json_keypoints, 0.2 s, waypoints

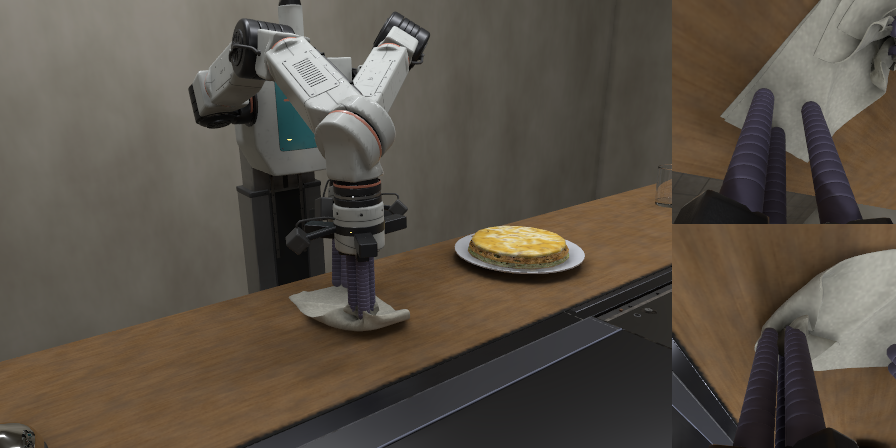R 808 -288 34, 2 0 -100, -82 -58 -2, 9. L 692 -241 25, 29 -23 -93, 73 -57 37, 30. Camera 1353 -635 360, -83 47 -29, 51 86 -5
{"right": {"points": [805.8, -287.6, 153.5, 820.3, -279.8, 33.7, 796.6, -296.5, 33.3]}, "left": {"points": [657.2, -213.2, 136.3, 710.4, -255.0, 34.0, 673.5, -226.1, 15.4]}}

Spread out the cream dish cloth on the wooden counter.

{"right": {"points": [805.9, -288.3, 154.0, 818.6, -281.4, 34.3, 798.8, -295.8, 33.9]}, "left": {"points": [636.6, -220.0, 130.0, 681.9, -255.8, 21.8, 643.7, -226.0, 7.7]}}
